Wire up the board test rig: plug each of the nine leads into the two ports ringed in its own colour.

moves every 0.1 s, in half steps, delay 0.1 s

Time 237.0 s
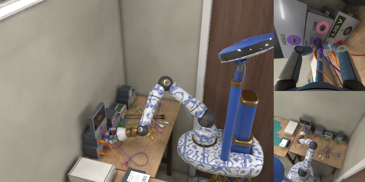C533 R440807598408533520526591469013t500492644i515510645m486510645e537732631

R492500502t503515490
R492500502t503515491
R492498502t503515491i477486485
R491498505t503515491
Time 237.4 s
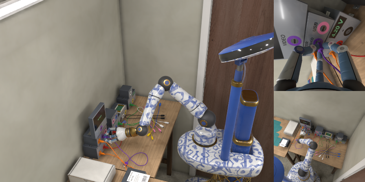C533 R440807598408533520526591469012t500492644i515510645m486510645e537732631

R489500504t503515491
Rt503514491i477486485
Rt503515491i476484482m519488488
Rt503514492i480482484m517488489
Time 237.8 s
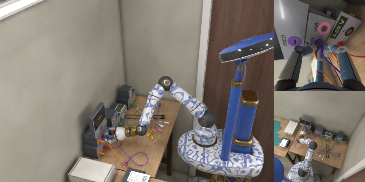C533 R439806598408533520526591469010t500493643i511512644m488510644e537732631

Rt503514492i480481484
R495502504t502514491i481481484
Rt502518488i478479480m521487485
R493500504t502519488i477478479m523486484
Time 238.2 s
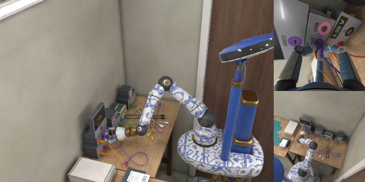C533 R439806598408533520526591469010t500493643i510512644m487510644e537732631

Rt502519487
R491500505t502519487i477477478
R489500504t502519487
R489500506t502519488i477476479
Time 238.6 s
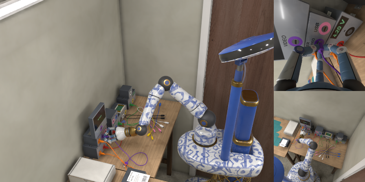C533 R439806598408533520526591469009t500493643i510512644m488510644e537732631

R487502506t502519488i478476479m522487485
R485502507t502519488
Rt502519488i478475479
Rt502519488i479475479
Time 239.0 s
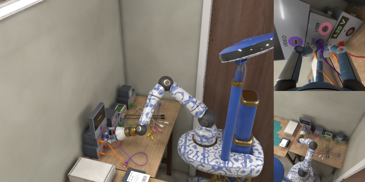C533 R438806598408533520526591469009t500494643i509512643m488509644e537732631

Rt502519488
Rt502519488i479474479
Rt502519488
Rt502524483i475471473m527485480
R486502509t502526480i473470469m529483477
R486504509t502526480
R483504507t502526480
Rt502524482i473469469
R483504507i472476473m531480473
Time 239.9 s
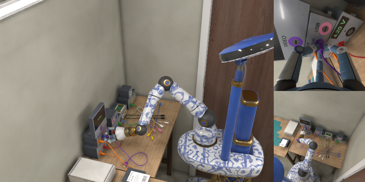C533 R438806598408533520526591469008t500494642i509512643m488509643e537732631

R482504510
hold
hold
hold
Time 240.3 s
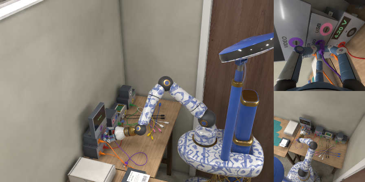C533 R437806598408533520526591469007t500495641i506515642m488508643e537733631

R488508508t500522485i477473475m532482473
R488510508t500521486i478473476m531483475
R488512508t500520487i479473477m530484476
R490512507
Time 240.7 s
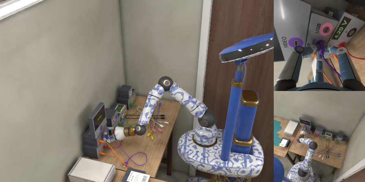C533 R437806598408533520526592469007t500495641i506514642m488507643e536733631

Rt500520487i479474478m529485477
hold
Ri480474478m528486478
Rt500520487
Rt500519488i481474480m527487480
R490510507503502501500t500518489i483475481m526488481
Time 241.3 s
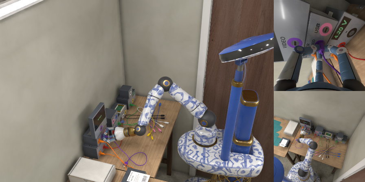C533 R437806598407532520526592470007t500495642i507514643m488507643e536733631

R488510508504502507500t500517490i484475483m525489483
R487510511503502510500t499516490i485475483
R487510511503500510500t499516491i485475484m524490484
Rt499515491i486475484
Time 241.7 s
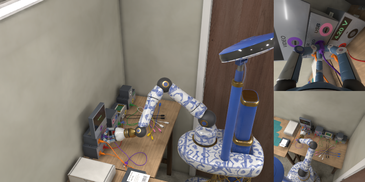C533 R437806598406528521521593471007t500494642i507514643m488508643e535735631

Ri483480485m521487485
R488506510500502500500
Ri483481485
hold
hold
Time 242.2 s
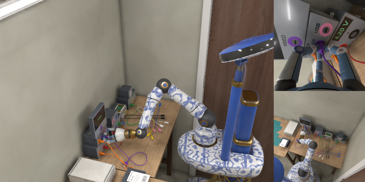C533 R437807598405525521519594472008t500494642i507514643m488507643e534737631

R492504509
R496504508t500515492i483482486m521488486
R496502508t500508496i488486491m515491491
R498502507t500494502i501493499m502498499
R497500505505500496500t500484504i511499503m493504503
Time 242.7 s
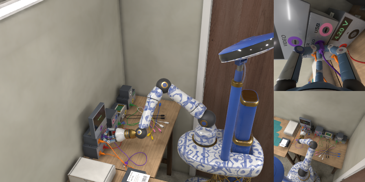C533 R437807598405525521519594472008t500494642i507514643m488507644e534736631

R499500504511500494500t500482504i513500503m492505503
R503496503521502493500t500485503i514500503m492506503
R506494500529502491500t500488503i510498502
R511486494527500492500t500490503i503499501m499501501
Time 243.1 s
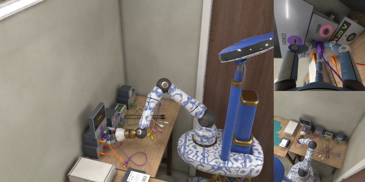C533 R438807599407526524522596482029t500479645i520513646m480512647e534735629

R518478492521500493500t500498502i498498500m503498500
R529468485511498494500t500505500i494498500m505497500
R538464475503494491500t500507499m506497499
R543462463496482480500t500507499i495497500m505497500
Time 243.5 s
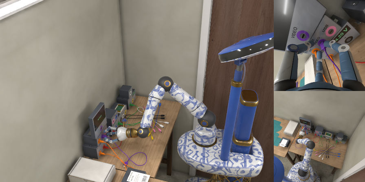C533 R442802596408528526527596494028t500477647i519511647m482511647e537729624

R543464451494468468500t500506500i495497500m505497500
R540474447494458462500t500505500i495497500m504497500
R539482446496454461500t500505500i495497500m505497500
R539494452501452462500t500506500i494497500m505497500
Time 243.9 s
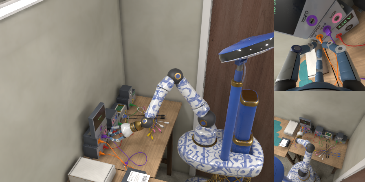C533 R451796586413548504548588500015t500484647i514508647m487507647e551716624

R540504460504450465500t500505500
R544516467505450469500t500503499i495497498m504498498
R545524475504450473500t500502499i498499499m501499499
R548534487505446477500t500502500
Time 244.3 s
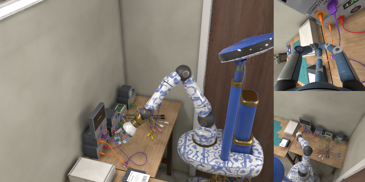C533 R460799577429567479564574522004t500489646i508505647m492505646e562707619

R552544500507446481500
R558564517510446484500
R560578529510448486500
R551580534509456489500
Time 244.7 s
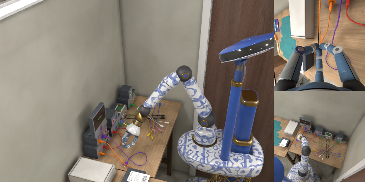C533 R472810577450577460559564550003t500491647i508505646m492504646e562706614

R539574532508466491500
R526562523506478494500
R519550513503488497500
R511536507501496497500
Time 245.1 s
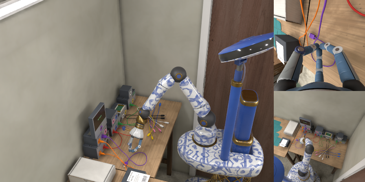C533 R480824583464581454549558565003t500491647i508505646m492504646e555712622

R506524505
R501512502
R500504500
hold
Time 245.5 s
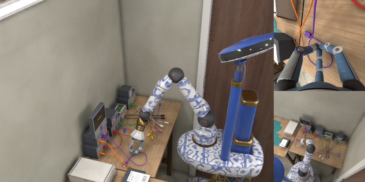C533 R481829583465582454549558565003t500491647i508505646m492504646e552715625

hold
R500508500
R500518500
R500520500
R500514500
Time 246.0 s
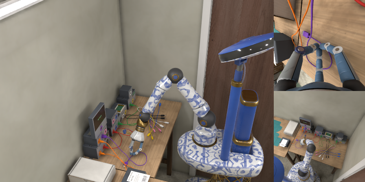C533 R481831583465582454549557565003t500491647i508505646m492504646e551716626

R500510500
R500506500
hold
hold
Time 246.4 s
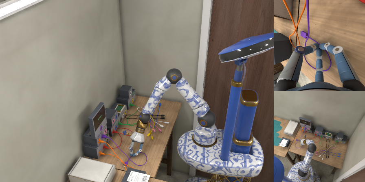C533 R481833583465582454549557565003t500491647i508505646m492504646e550718628

hold
R500500500
R500502500
hold
R500502500
R502504506
R502504514
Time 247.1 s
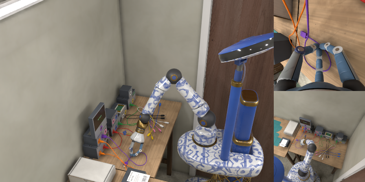C533 R481833583465582454549557565003t500491647i508505646m492504646e550718628

R504504520
R505502522
R505504522
R505504522i501501501
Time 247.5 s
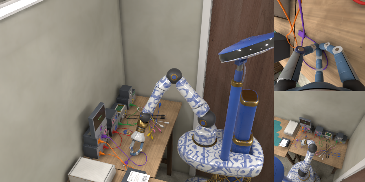C533 R481834587465582454549558565002t500491647i508504646m491504646e550719630

R505504522m501502501
R505502522
R505502522i502503502
R505502523i502504502m500504502
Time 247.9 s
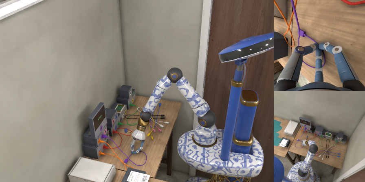C533 R483834591465582454549558565001t500490647i507503646m492502646e551719633

R505502523
R503504522m500505502
R503504522i502505502m500505501
R503504524m500506501
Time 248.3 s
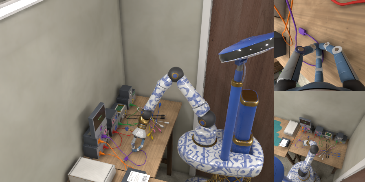C533 R484834595465582454549558565001t500490647i507503646m492502647e553718634

R503502524m500507501
R502502525i503506502m499507501
R502504525i503506502m499507501
R503504524
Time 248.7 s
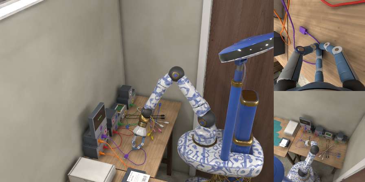C533 R484834600465582454549558565002t500490647i507504646m492503646e554718636

R503504524i503506502
R503502524m499507502
R502504518
R501504510i504506503
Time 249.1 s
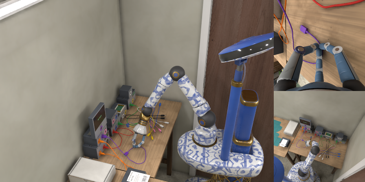C533 R485834604465582454549558565002t500490647i508504646m492504646e555718637

hold
Rm499507502
hold
hold
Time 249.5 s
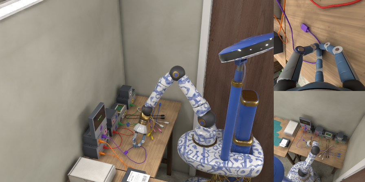C533 R486834605465582454549558565002t500491647i508504646m492504646e556718637

hold
R499498503i504507503
R499492503
R499484503
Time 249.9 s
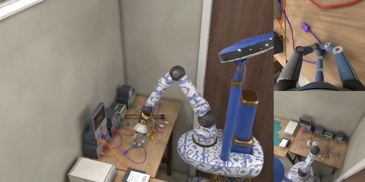C533 R485834605465582454549558565004t500491647i508506647m492507647e556718637

R502476499t500497500i505505502m496504502
R513466488t500492500i507502499m492501500
R519456475499498503500t500486500i509502498m489501499
R498454448492494507500t500488500i508501498m490501498
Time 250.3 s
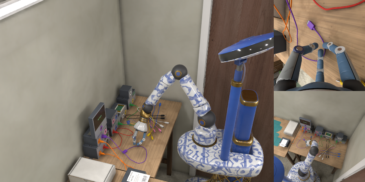C533 R487828604465582454549557565017t500486647i514511648m487511648e559714634

R468456424487488511500t500492500
R444470409481484512500
R437482407479482513500
R442492416480486510500
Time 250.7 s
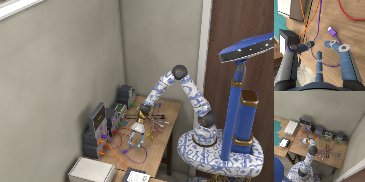C533 R480820588464574443539567563032t500476647i521512647m479512646e558713631

R453498431486490509500
R467512450491494505500
R479528467
R488528483
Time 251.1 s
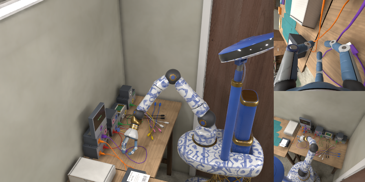C533 R471821575465567435532574560033t500476647i521512647m479512646e549721633

R495520491
R497510499
R498504501
R500502500
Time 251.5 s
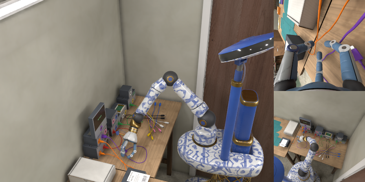C533 R469825573465567435532574559033t500476647i521512647m479512646e545725634

hold
hold
hold
R501484502
R501470508500502500500
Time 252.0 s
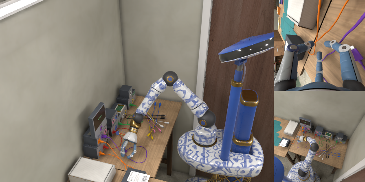C533 R469825573465567435532574559033t500476647i521512647m479512646e545726634

R504466532504510499500
R506470559505518496500
R508480584503526497500
R506490597499530498500e546484532
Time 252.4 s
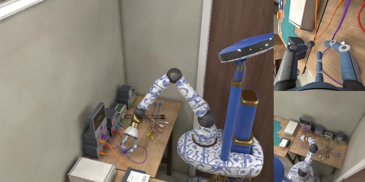C533 R470818581460569440538572558033t500476647i521512647m479512646e550719633

R504500593496530501500e540498546
R501506575495524504500e528510550
R496520545497514503500e508522544
R491532519
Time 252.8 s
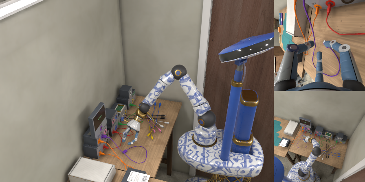C533 R471819599448567447547574548033t500476647i521512647m479512646e559718641

R493532504
R497520497
R499510498
hold
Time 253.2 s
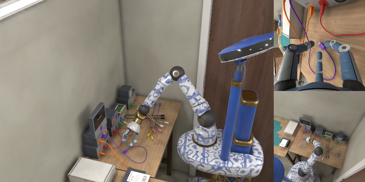C533 R470824600448567447547574547033t500476647i521512647m479512646e557723646

hold
R500500500
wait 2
R498510488
R499520477
R500524473
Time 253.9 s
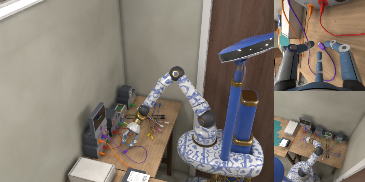C533 R469825599448567447547574547033t500476647i521512647m479512646e556725647

R500524475
R498524482
R497522490
R497516497
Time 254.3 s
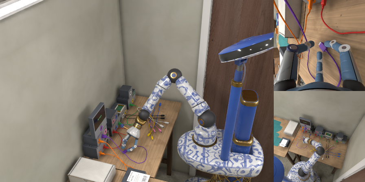C533 R469831594448567447547574547033t500476647i521512647m479512646e553731651

R499512498
R500506500
hold
hold
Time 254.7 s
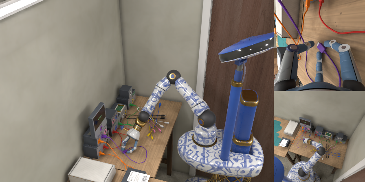C533 R469833594448567447547575547032t500476647i521511646m479511646e552734653

R500504500t500506499i495499500m504499500
R500506500
R500506500t500505500
R499506498t500504500i495500500m504500500
R499506498t500504501i496500501m504500501
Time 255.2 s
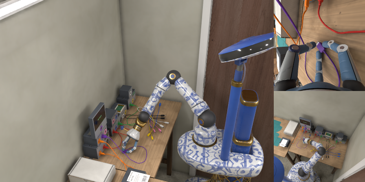C533 R469834594448567447547574547023t500481646i517508646m482508646e552735654

R499506498t500505500i500503501m499503501
R497506499t500505500
R497506499t500505500i501504500
Rt500505500m499504501
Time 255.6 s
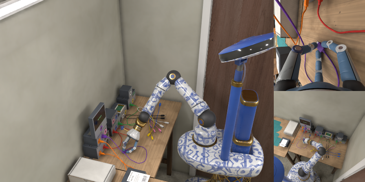C533 R469834594448567447547575547017t500486647i516506646m483506646e552735654

Rt500505500
Rt500505500
Rt500505500
Rt500503498i495501499m504501499
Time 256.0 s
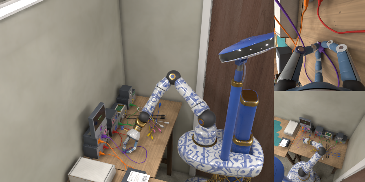C533 R469834594448567447547575547013t500492647i516506645m483506645e552735654

Rt500508494i488497495m512497495
Rt500513491i481492490m519493491
Rt500513492i480492489m520493490
R500496500
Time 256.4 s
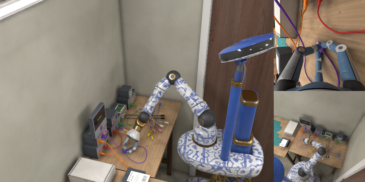C533 R469834594448567447547575547009t500495644i515505645m484505645e552736655

R500488500t500511494
R503480501t500509495
R505474503t500507496i480493489m519492489
R506472505
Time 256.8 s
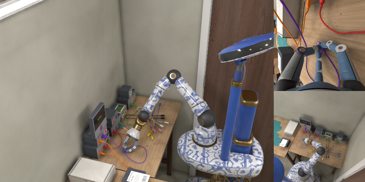C533 R469832594448567447547574547007t500498643i515505645m484506645e553733653

R504470505
R504474505
R503482503t500506496i479493488m520493489
R503490501
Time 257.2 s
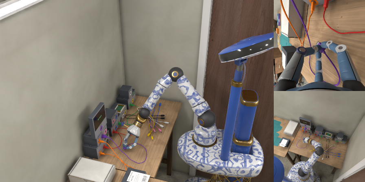C533 R470826595448567447547574547007t500498643i514505645m484506645e555726648

hold
Rt500506497m521493489
Ri479494488m521493488
hold
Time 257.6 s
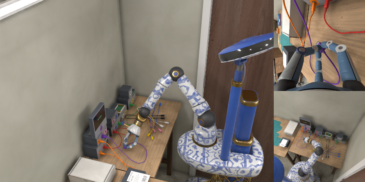C533 R470825595448567447547574547007t500498643i514505645m484506645e556725647

Rm521494488
R500496500t500505497i478494487
R504484499502502499500
R510468497503506497500
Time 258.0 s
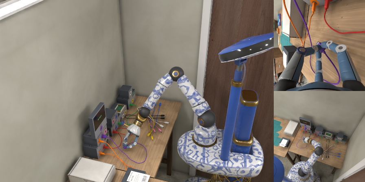C533 R470825595448567447547574547007t500498644i514505645m484506645e556725647

R517456495510516491500m522494488
R521454493514526483500
R519462500516538478500t500504498
R512468513515546474500
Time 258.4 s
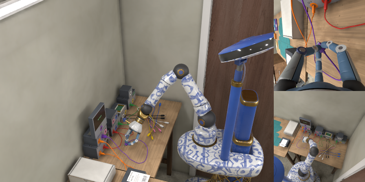C533 R474816595447574459560567544007t500498644i514505645m484506645e561713634

R503476529512550477500i477495487
R494484540508554485500
R489496552503556495500
R485506559499556504500
